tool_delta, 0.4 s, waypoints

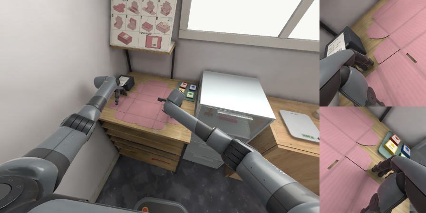R 94 607 534, -2 100 -7, 29 7 96, 96, tips 17 -13 122, 29 106 123, 6 106 124, -18 107 121. L -291 607 649, -3 100 -7, -28 -7 -96, 96, tips 17 13 122, 29 -106 123, 6 -106 124, -18 -107 121. Base. Camera 1377, 0 73 68, 100 0 0

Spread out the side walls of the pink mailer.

R500499512501500500500t500500500i500500500m500501500r500500500 L500501511499500500500m500500500 B500500500
